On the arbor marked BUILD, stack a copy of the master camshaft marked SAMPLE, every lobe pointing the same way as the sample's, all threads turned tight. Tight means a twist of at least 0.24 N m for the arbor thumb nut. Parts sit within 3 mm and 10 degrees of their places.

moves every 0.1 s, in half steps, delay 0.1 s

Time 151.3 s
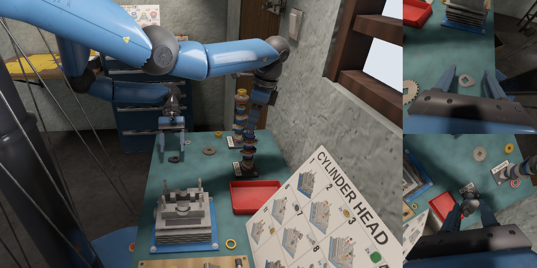C532 R538601418483598505532500595043e477531380 L473635430504564424400500495063e398571451

R500512500
hold
hold
hold
hold
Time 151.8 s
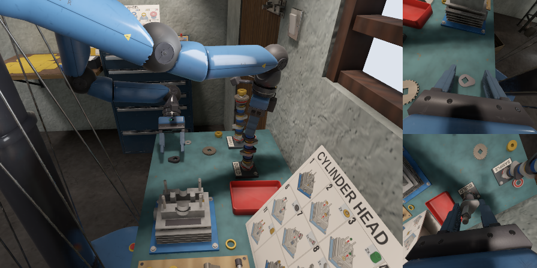C532 R538605418484598506532500595043e478530381 L473635430504564424400500495063e398571451

R500500502
hold
hold
R500500502502500500517
hold
R500500502500500500500
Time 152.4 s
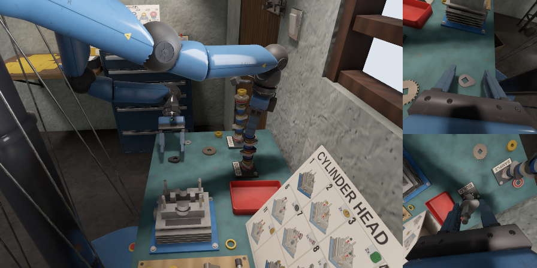C532 R538605418483598506532500595043e478530381 L473635430504564424400500495063e398571451

hold
R500500500
hold
R500496498
R500476498
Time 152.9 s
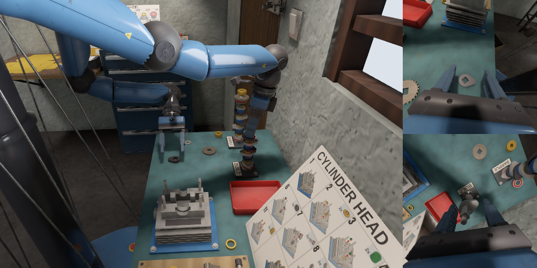C532 R539605419484598506532500595060e478530381 L473635430504564424400500495063e398571451

R498452500
R498422500
R498408496500498498500
R492436482502494488500
R484474468506488478500
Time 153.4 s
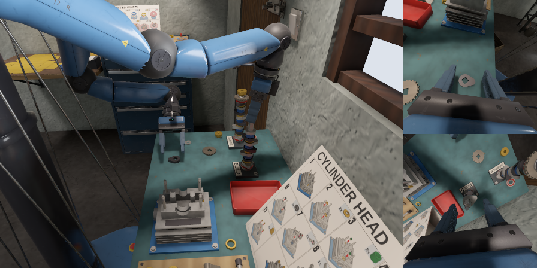C532 R539590418485599506532499595060e476534380 L473635430504564424400500495063e398571451

R480492458506486474500
R476504448506482466500
R470518440506478458500
R466528432504476450500
R464530424502474444500
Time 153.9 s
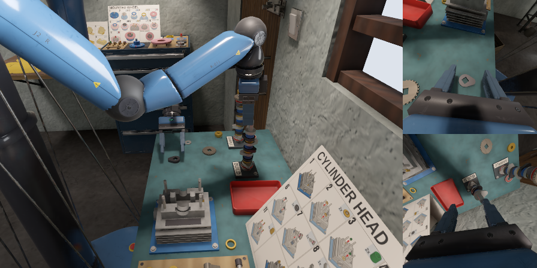C532 R533588406512599512515487598060e457556368 L473635430504564424400500495063e398571451

R462530418498472444500
R460532414494472444500
R466542412490472458500
R476562408480470488500
R488580408472470516500
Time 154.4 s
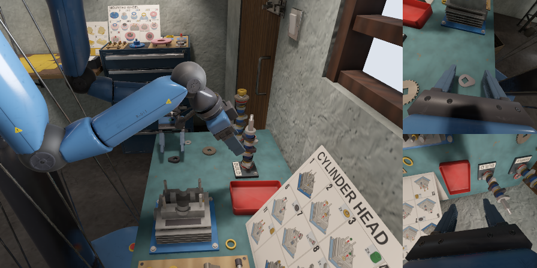C532 R523597384553583518483489598060e419572350 L473635430504564424400500495063e398571451

R494590410472470532500
R496590412472468540500
R494588410474468544500
R492584414476468544500
R492580424482472538500
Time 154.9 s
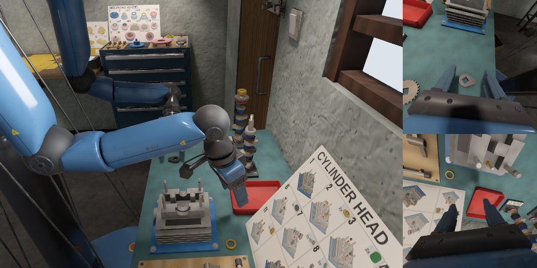C532 R520620359523597508454503589060e427570348 L473635430504564424400500495063e398571451

R494570444488480528500
R496552472492488514500
R500532490496496504500
R500516498
R500506500500500500500
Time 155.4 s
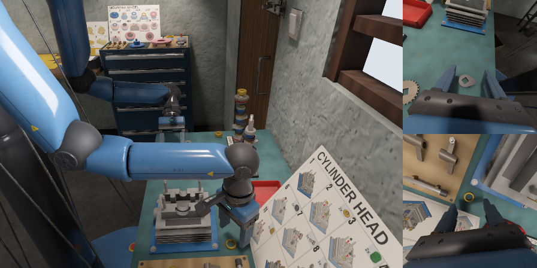C532 R519637347500600500440500580060e440567347 L473635430504565424400500495063e398571451

hold
hold
R498516500500500500476
R496534500
R498536502
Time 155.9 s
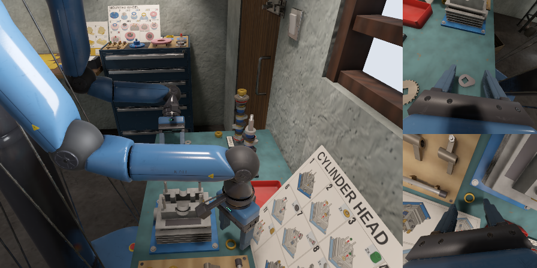C532 R519639347500600500440500580060e440567347 L473635430504564424400500495063e398571451

R500530502
R500518500
hold
hold
hold
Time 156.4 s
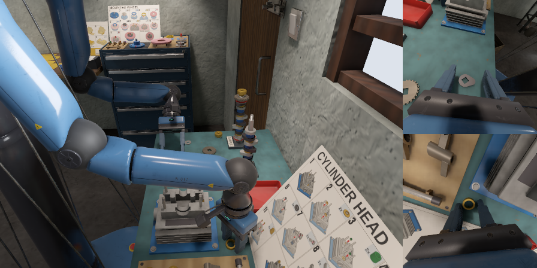C532 R519646347500600500439500580036e442566347 L473635430504564424400500495063e398571451

R500498500500500500464
hold
R500500500
hold
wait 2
R500496500
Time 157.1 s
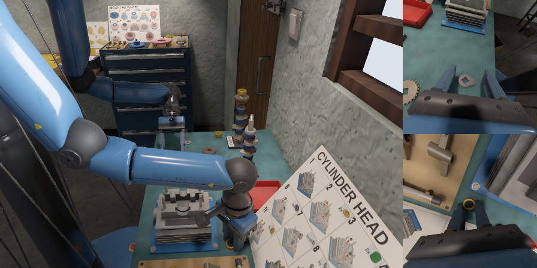C532 R519646347500600500439500580025e442566347 L473635430504564424400500495063e398571451

R500476500
R502450506
R506428526
R512414548
R518410568
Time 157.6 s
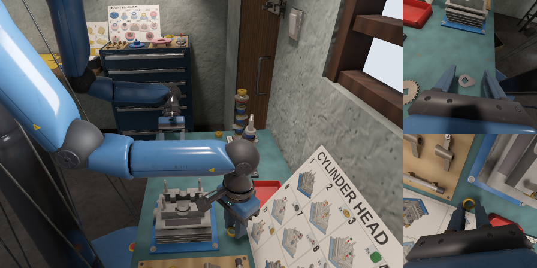C532 R520634350501600500440500580025e440567348 L473635430504564424400500495063e398571451

R524410582
R526412586
R526412586
R524416588
R524418590
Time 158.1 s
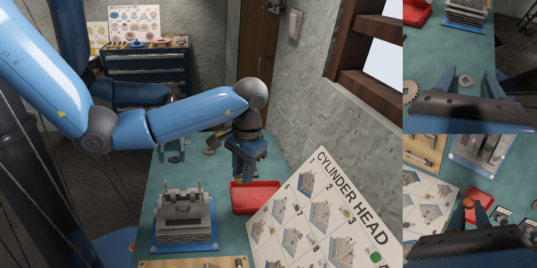C532 R526609373500600500439500580025e448563355 L473635430504564424400500495063e398571451

R526426596
R530436602
R530444606
R530448608500500500500
R528454602
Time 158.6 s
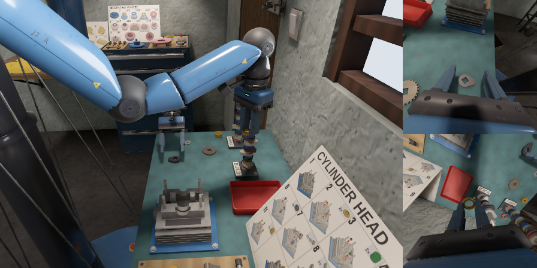C532 R534591400500600500440500580025e461553368 L473635430504564424400500495063e398571451

R526464590
R516488560
R508510530
R504514510
R502508502
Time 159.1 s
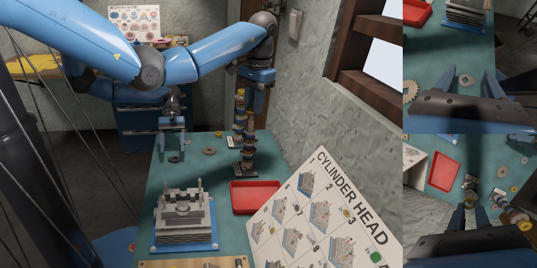C532 R539587418500600500440500580025e469541380 L473635430504564424400500495063e398571451

hold
hold
hold
hold
R500500500
hold
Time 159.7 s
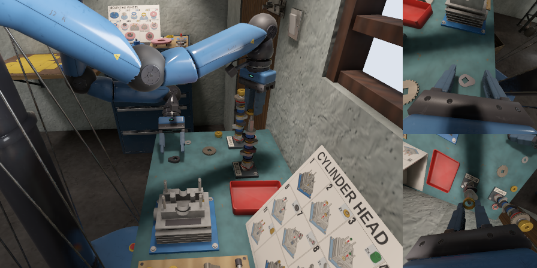C532 R539588418500600500440500580025e470541380 L473635430504564424400500495063e398571451

R500500500
hold
L500502500
R502508502 L500516500
R506516504 L500530500
R504522504 L500536500
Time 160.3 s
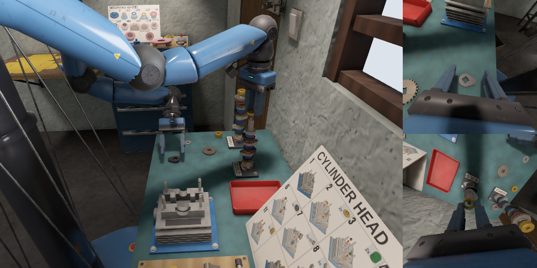C532 R539589418500600500440500580025e470540380 L473637430504564424400500495063e399571452

R502524502 L502532500
R500526500 L500518500
R500526500
R498532500 L498500500
R498538500
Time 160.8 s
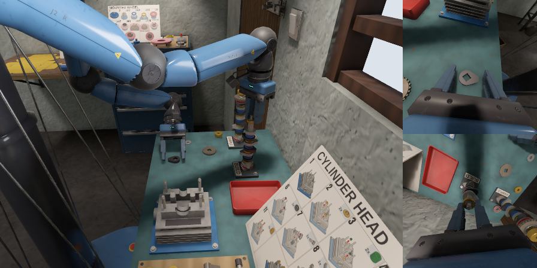C532 R540597419500600500440500580025e470540380 L473643430504564424400500495063e402572452

R500534500
R500524500
R500512500
hold
hold
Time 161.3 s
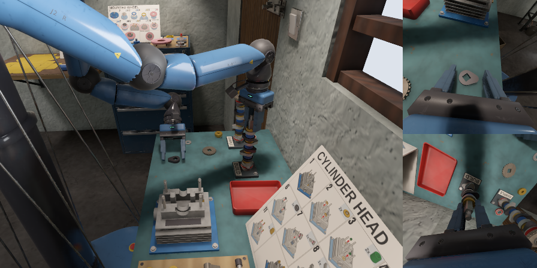C532 R540603419500600500440500580025e470540380 L473643430504564424400500495063e401572452

hold
hold
L502500502
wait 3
R500500498500500500518 L500500500500500500460
L500500500500500500460
L500500500500500500460
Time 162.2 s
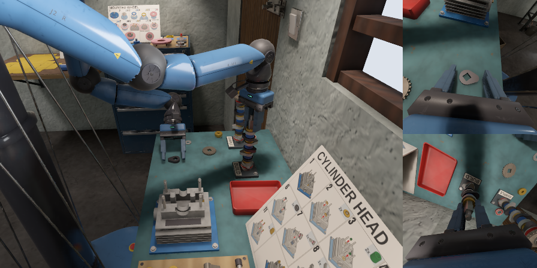C532 R540603418500600500440500580025e470540380 L473643430504564424400500495063e402572452

hold
L500498500500500500460
R500500500 L500498500500500500460
L498500500500500500490
L498500500500500500490
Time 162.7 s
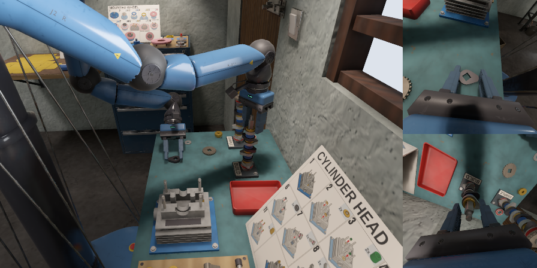C532 R540603418500600500440500580043e470540380 L473643430504564424400500495044e402572452

R500488502 L500488500500500500490
R500466500 L500466500
R500438500 L510442496502496500500
R498414496 L528422492502490500500
R490422472 L548414488502486500500
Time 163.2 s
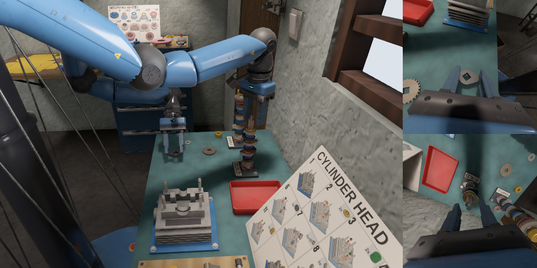C532 R540594418500600500440500580043e470540380 L475634430506566425400500492044e399572452

R478464432 L566414484504480502500
R470504402 L578412480504474502500
R468526390 L580412478504472500500
R468544392 L580414480504474500500
R470562402 L580416482502474500500
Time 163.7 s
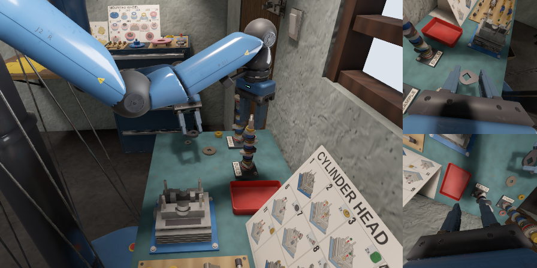C532 R534589397500600500439500580043e463551370 L494610425520569430404500471044e402572454

R472574412 L586420482500470498500
R474580418 L592428480498468498500
R476580424 L600434478498466496500
R478576430 L604440476496464496500
R482562440 L600448476496466496500
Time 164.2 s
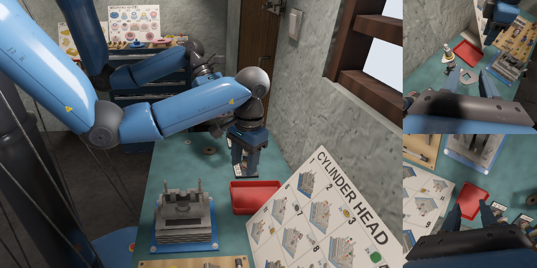C532 R526610374500600500439500580043e450562357 L519590419541568439417501445044e417572455

R486544456 L592456478494468496500
R492526474 L570476484494476496500
R496510490 L538502494498486496500
R498502500 L516514500
L504512502500498500500
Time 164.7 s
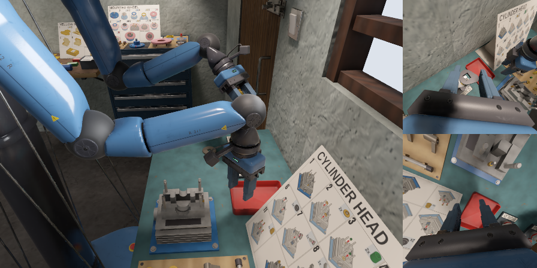C532 R524619365500600500440500580043e445564353 L538584415555565447430500428044e430570453

hold
L498502500
hold
L500502498
hold
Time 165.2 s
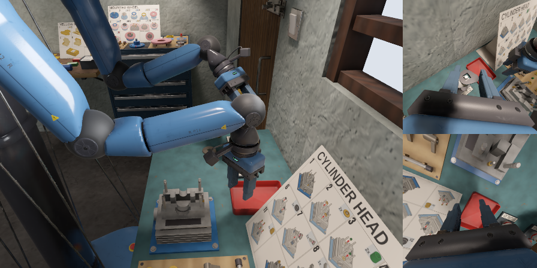C532 R524619366500600500440500580043e445564353 L538585415555565447431500428044e430570453

hold
hold
hold
L502508500500496500500
L504518498500494498500
L504524498
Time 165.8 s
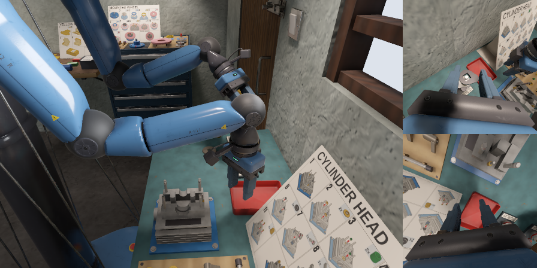C532 R524619366500600500440500580043e445564353 L539587415556565448432500427044e429570453

L502524500500498500500
L500524500
L498524500
L498524500
L500526502500500500500
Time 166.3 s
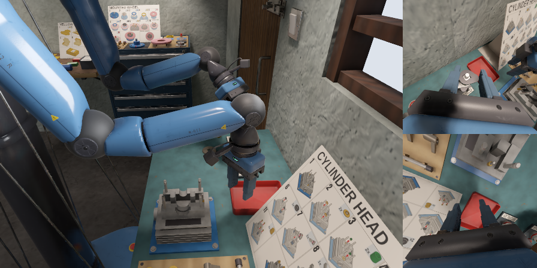C532 R524619366500600500440500580043e445564353 L539593414557564449433500426044e428570453

L500522502
L498520502
L498510502
hold
L500500502
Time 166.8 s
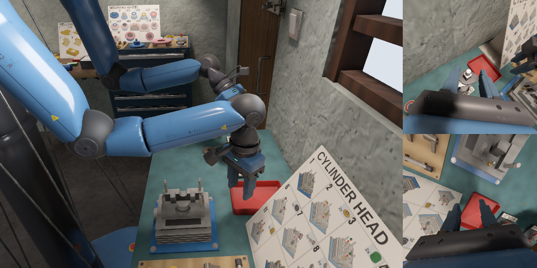C532 R524619366500600500440500580043e445564353 L539598414557564449433500426044e427570453

hold
L500500502500500500517
hold
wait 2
R498498496 L496496502
R494496476 L484486512
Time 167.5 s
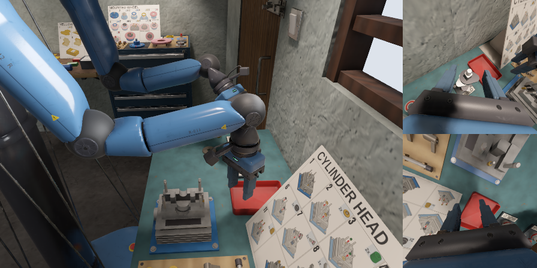C532 R524619366500600500440500580043e445564353 L539598415557564449433500426061e427570453

R490494452 L470474524502502498500
R484490424 L470462520516510492500
R480486402 L476458506530522486500
R476486386 L492460488542532480500
R476486382 L508468474548538478500
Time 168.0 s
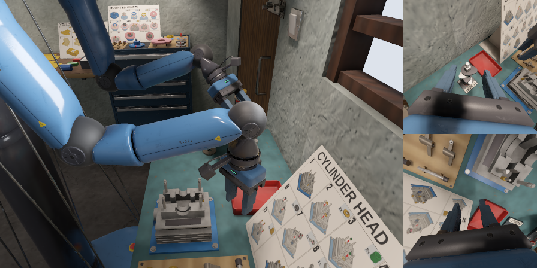C532 R521617350500600500440500580043e441566348 L533591418557567452427512432061e423571454

R478486380 L516472468548540478500
R478486380 L516472468548540480500
R476484382 L514470468548542482500
R476484382 L512470470548542482500
R476484380 L512470470548542484500
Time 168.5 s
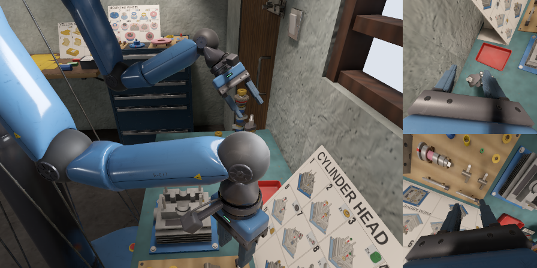C532 R514613317500600501440499580043e438567339 L536583410555575463416550478061e432569449

R476484380 L512470468546544486500
R478484380 L512472470544542488500
R478486382 L512476474540538490500
R478486388 L510480480532530492500
R480486400 L506486486522522496500
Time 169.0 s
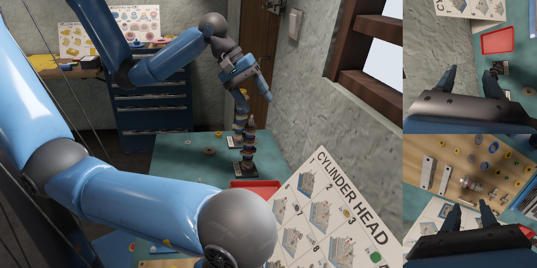C532 R508609284500600501439499580043e441564326 L540575402553581475426558535061e443565442

R484488424 L502492494510512498500
R488490448
R494494474
hold
hold
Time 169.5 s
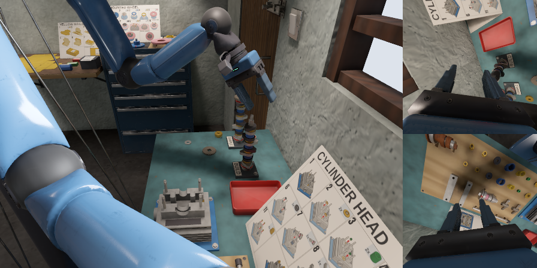C532 R504606266500600501439500580043e444560317 L541573400552582478432556548061e445563440

hold
B500501500
B502507500
B504517500
L500500506500500500500 B507528500
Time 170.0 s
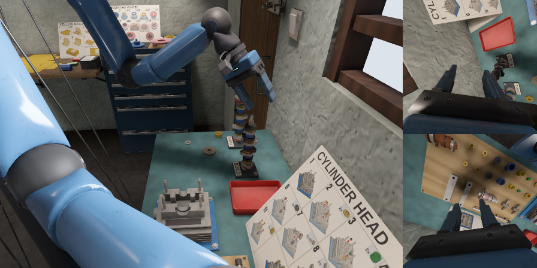C532 R504607267500600500440500580043e444560318 L541573401552582478432556548061e445563441

B510539500
B512548501
B513555501
B514560500
B515562500
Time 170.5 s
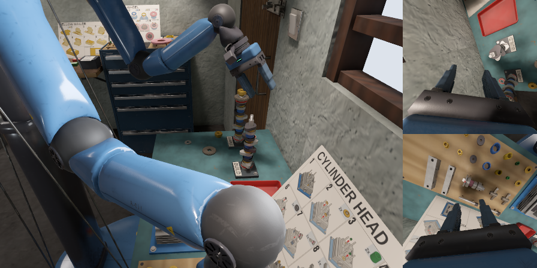C532 R510606290500600500439500580043e450560341 L546573424552582479432556548061e451563464

B515561500
B515558500
B514554500
B512547500
B509538500
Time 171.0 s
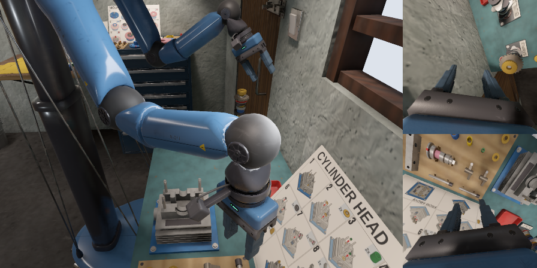C532 R518606323500600500439500580043e458560373 L555573457552582478432556547061e459563496

B506527501
L496498490 B504515501
hold
hold
hold
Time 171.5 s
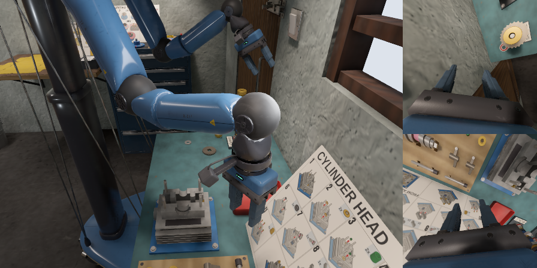C532 R522606336500600500439500579043e461560386 L558573471552582478432556547061e462563509

hold
hold
hold
hold
hold
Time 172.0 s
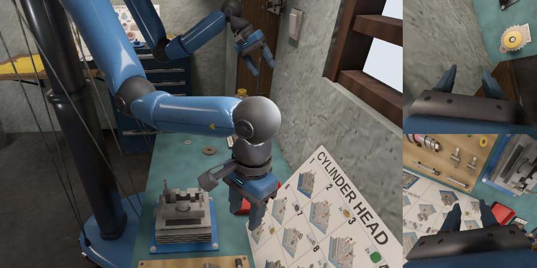C532 R522606335500600500439500579043e461560386 L558573470552582479432556547061e462563509

hold
hold
R500508500e500508500 L500508500e500508500
R500522502e500524500 L500522502e500524500
R500536502e500538500 L500538504e500538500
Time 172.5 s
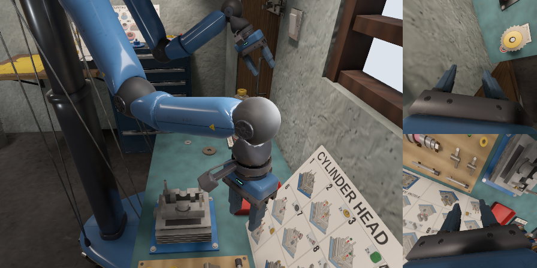C532 R522607335500600500439500579043e461560386 L558574469552582479432556548061e462564509

R500544502e500542500 L500544502e498544500
R500544500e500542500 L500544500e498542500
R500536498e500540500 L500536498e502540498
R500520498e500526500 L500518498e502524498
hold
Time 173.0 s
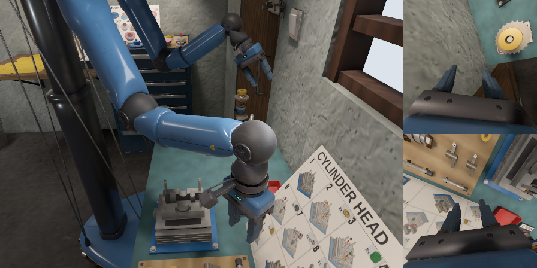C532 R522618335500600500439500579043e461571386 L558585470552583479432556547061e462575509

hold
R498498502
hold
L500502500500500500490
L498512500502500506500
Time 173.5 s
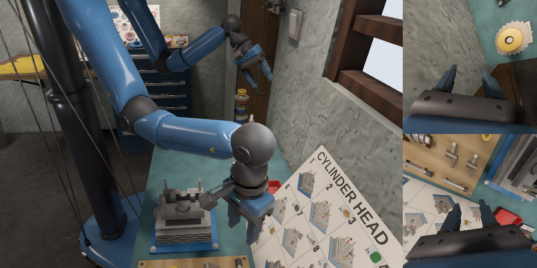C532 R522619335500600500439500579043e461572386 L558586470552582479432556547061e462576509

L494530500502502518500
L494554500504502532500
L492576502506504544500
L488588502506504552500
L486594502508504556500
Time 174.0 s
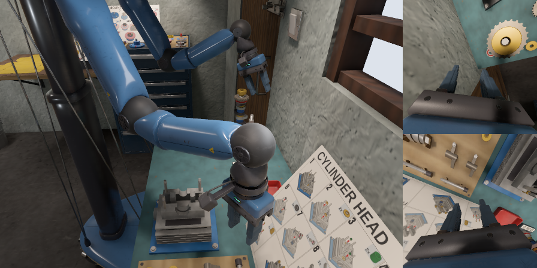C532 R521619335500600500439500579043e461572386 L556597470532593481422538550051e468573508

L486598502508504552500
L488602502504504542500
L490600500502502526500
L494592500
L498574502
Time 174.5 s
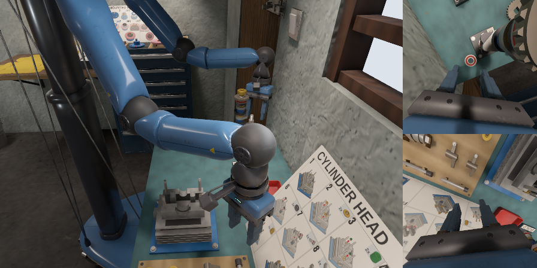C532 R522619335500600500439500579043e461572386 L553625470491598485416500554051e483562504

L498548502
L500526500
L500514500
hold
hold
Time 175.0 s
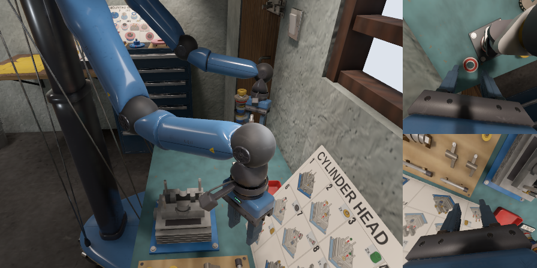C532 R522619335500600500439500579043e461572386 L553637470491598485416500554051e485560504

hold
L500502500
L498516500
L498530498
L498536498
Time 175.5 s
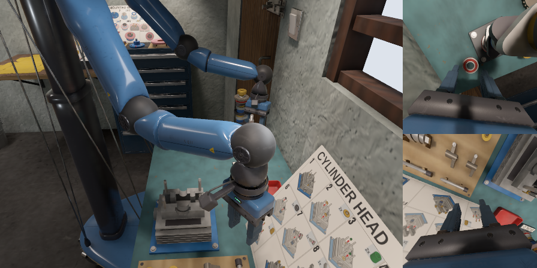C532 R522619335500600500439500579043e461572386 L553640470491598485416500554051e485560503

L498532500
L498518500
hold
hold
hold
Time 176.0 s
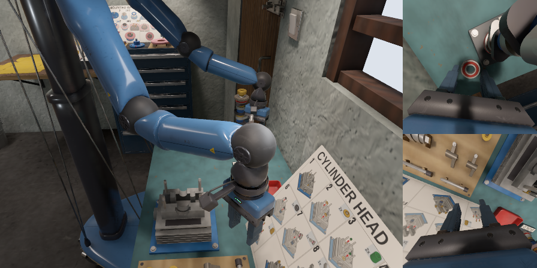C532 R522619335500600500439500579043e461572386 L553645470491598485416500554051e488557502

L500500500500500500460
L500500500500500500460
L500498500500500500460
L500498500500500500460
L500500500500500500490
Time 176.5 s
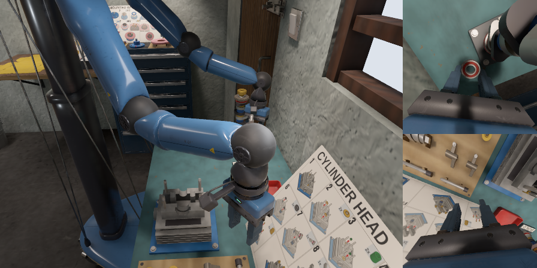C532 R522619335500600500439500579043e461572386 L553645470491598485416500554041e488557502

L500500500500500500490
L500496500500500500490
L500478500
L500454500
L498426500
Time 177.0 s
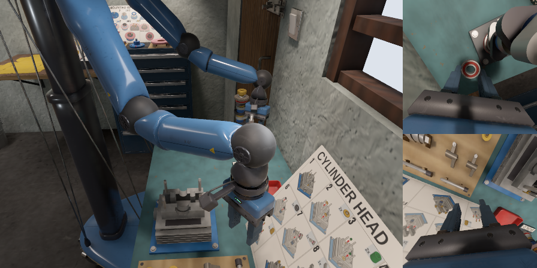C532 R522619335500600500439500579043e461572386 L553642470491598485416500554041e487558503

L500404500
L510394492502498492500
L520392480502496482500
L526392466500494472500
L528394454498492466500
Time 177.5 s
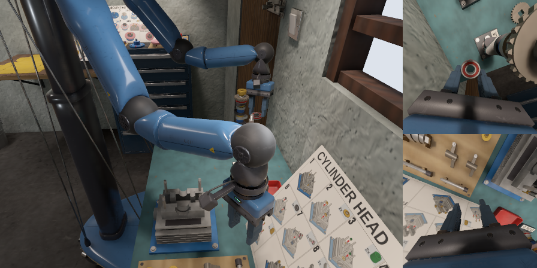C532 R522619335500600500439500579043e461572386 L556615467501599486415508552041e481563503

L520396442496492466500
L510402432492494470500
L498414422490494478500
L488426412490494488500
L472446402490492506500
